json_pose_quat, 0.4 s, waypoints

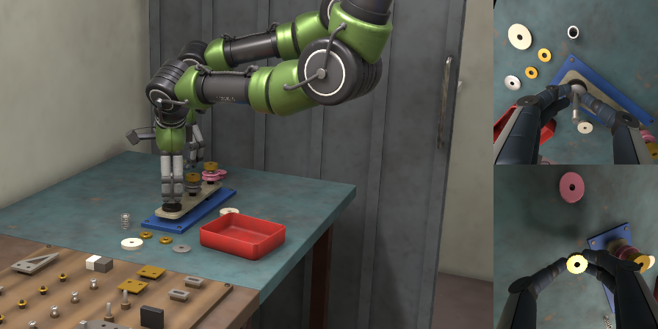R 649 -147 58, -16 5 -99, -95 28 17, 19, tips 0 -19 144, 12 17 144, -12 18 145. L 569 62 68, 0 0 -100, 52 -85 0, 15, tips 0 17 145, 12 -15 147, -12 -16 147. Base. Camera -99 1277 560, 37 -88 -30, -92 -39 2
{"right": {"position": [0.649, -0.147, 0.058], "rotation": [0.052, 0.598, -0.797, -0.069], "gripper": 0.019, "thumb": [0.000, -0.019, 0.144], "index": [0.012, 0.017, 0.144], "middle": [-0.012, 0.018, 0.145]}, "left": {"position": [0.569, 0.062, 0.068], "rotation": [0.002, -0.963, -0.271, 0.000], "gripper": 0.015, "thumb": [0.000, 0.017, 0.145], "index": [0.012, -0.015, 0.147], "middle": [-0.012, -0.016, 0.147]}, "base": [0.000, 0.000, 0.000]}

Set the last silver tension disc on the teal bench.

{"right": {"position": [0.649, -0.146, 0.058], "rotation": [0.050, 0.599, -0.796, -0.070], "gripper": 0.004, "thumb": [0.000, 0.008, 0.131], "index": [0.012, -0.004, 0.134], "middle": [-0.012, -0.006, 0.133]}, "left": {"position": [0.569, 0.062, 0.148], "rotation": [0.001, -0.962, -0.274, 0.001], "gripper": 0.000, "thumb": [0.000, -0.013, 0.128], "index": [0.012, 0.011, 0.134], "middle": [-0.012, 0.009, 0.135]}, "base": [-0.001, 0.000, 0.000]}
